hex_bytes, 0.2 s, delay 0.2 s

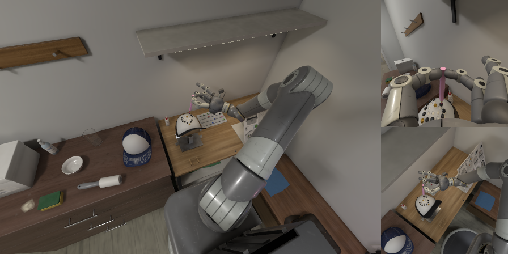R 17 582 657, -93 -11 36, 33 20 92, 3, tips 0 -17 158, 30 94 176, 0 9 161, -30 95 177. Camera 1709, 0 80 60, 100 0 0

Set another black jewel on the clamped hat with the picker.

7FF7FD803800800800FFF800800800800800800800800800800800800
